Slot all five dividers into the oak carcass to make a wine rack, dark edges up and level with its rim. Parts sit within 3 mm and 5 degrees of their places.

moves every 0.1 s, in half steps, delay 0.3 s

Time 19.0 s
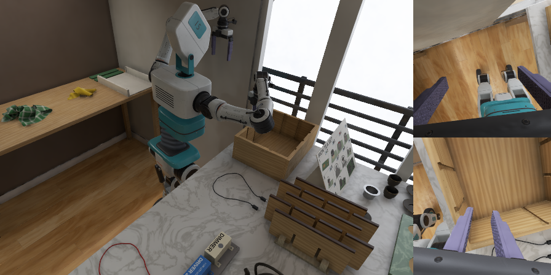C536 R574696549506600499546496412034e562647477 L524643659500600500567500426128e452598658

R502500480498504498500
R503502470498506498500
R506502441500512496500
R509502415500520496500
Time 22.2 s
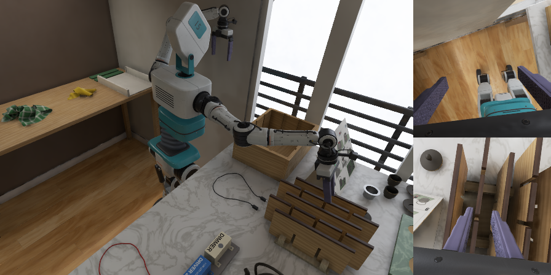C536 R631701427526595482442500418034e543652463 L524643659500600500567500426128e452598658

hold
R502500502
hold
R500500502
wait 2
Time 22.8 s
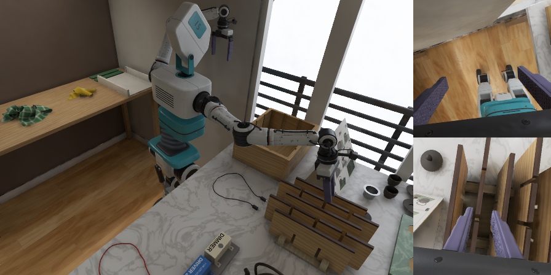C536 R631701427527595481442500418034e543652463 L524643659500600500567500426128e452598658

R502500502
R504504504
R506512503
R507526505
R504554504500502500500
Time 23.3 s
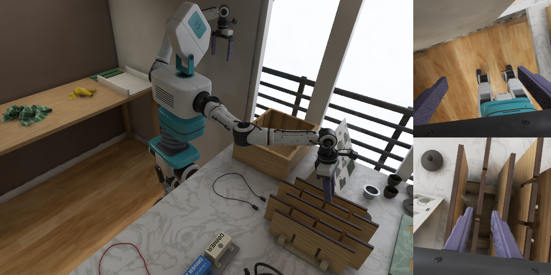C536 R631701428527595481442500418034e543652463 L524643659500600500567500426128e452598658

R502582502
R502594500
R500592502
R500570502
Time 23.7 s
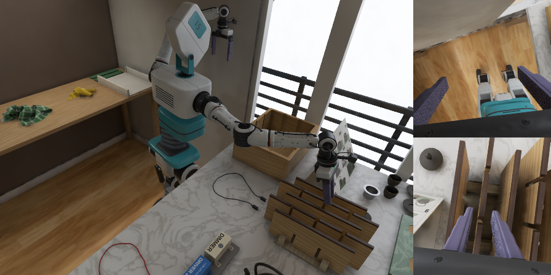C536 R633708428526595481442500419034e543654463 L524643659500600500567500426128e452598658

R500544500500500500466
R498522500
R498508500
R500502500
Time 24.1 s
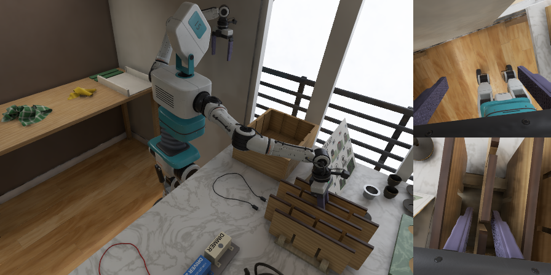C536 R633726429526595481442500419034e543657462 L524643659500600500567500426128e452598658

hold
hold
hold
hold
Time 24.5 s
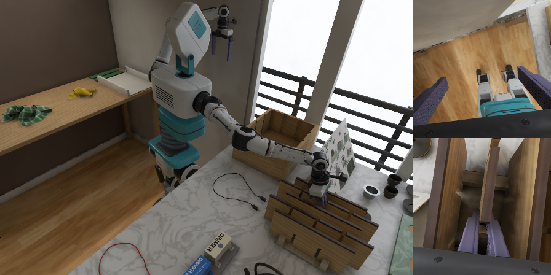C536 R633730429526595481442500419010e543658462 L524643659500600500567500426128e452598658

R500482500502500500500
R500460500
R498426500
R494400503
R487390509
R481392512
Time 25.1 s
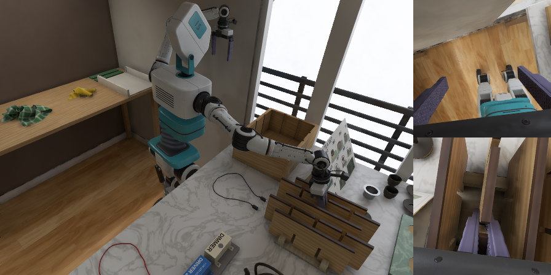C536 R633728429526595482442500418010e543657462 L524643658500600500567500426128e452598658

R477394515
R476396517
R474396519
R474394519
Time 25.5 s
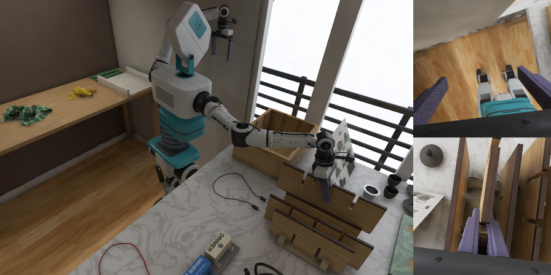C536 R630704430526595482442500419010e541652462 L524643659500600500567500426128e452598658

R476394517
R476396519
R478404523500496498500
R481416528500490498500
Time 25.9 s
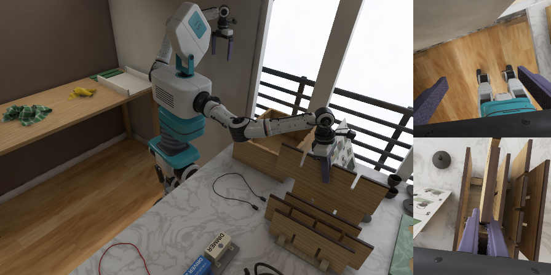C536 R625681434526595482442500419010e539645462 L524643659500600500567500426128e452598658

R486438540500484498500e485460510
R494460551500476498500e477464507
R499480561500470500500e478478502
R501492566500464500500e480486498
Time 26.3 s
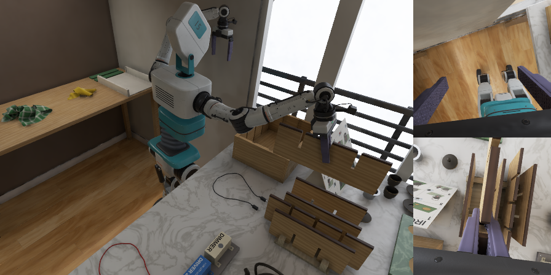C536 R620660439527595483445500417010e540636465 L524643659500600500567500426128e452598658

R502498570500464500500e482488498
R500498570502464500500e490496499
R500498570502462500500e498504498
R502496570500462500500
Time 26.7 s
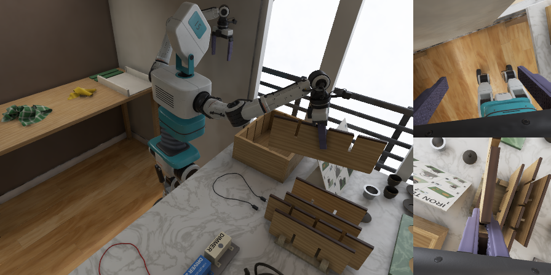C536 R619655452530595488465500406010e535631466 L524643659500600500567500426128e452598658

R502496570500464500500e504502500
R500498570500464500500e498490504
R500498570502464500500e503490506
R500498568502464500500e511500505
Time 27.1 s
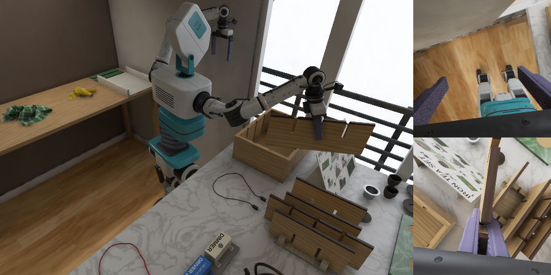C536 R619655467533595498493500400010e534631465 L524643659500600500567500426128e452598658

R500500570500464500500
R500504572500464500500
R499510579500466500500
R499520581500470500500
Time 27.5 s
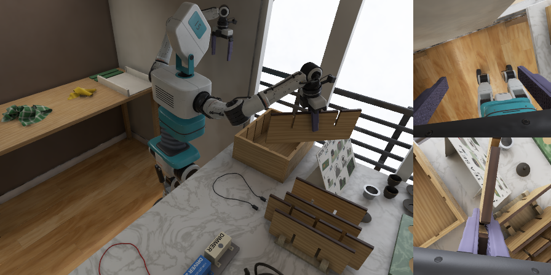C536 R619655483532594507521501402010e535630466 L524643659500600500567500426128e452598658

R499532585500474502500
R500542591500476502500
R500548595500476502500
R500548595500476500500
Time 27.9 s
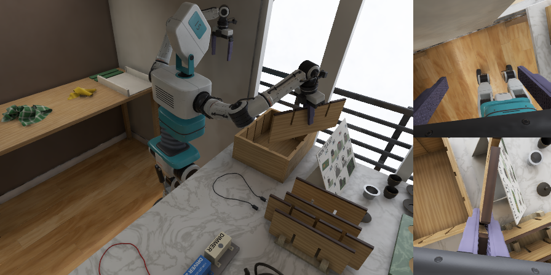C536 R619658500529595514545500411010e539633467 L524643659500600500567500426128e452598658

R498550595500478500500e538514516
R498552595500478502500e540512520
R500552595500478502500
R500550591500478502500e551522528
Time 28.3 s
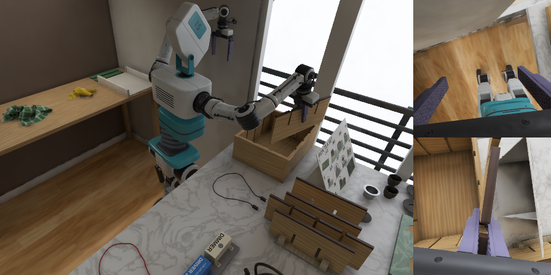C536 R620669520525595519561500421010e547637469 L524643659500600500567500426128e452598658

R501542578500482502500e541512528
R501532564500486500500
R501520546500490500500
R501510528502492500500
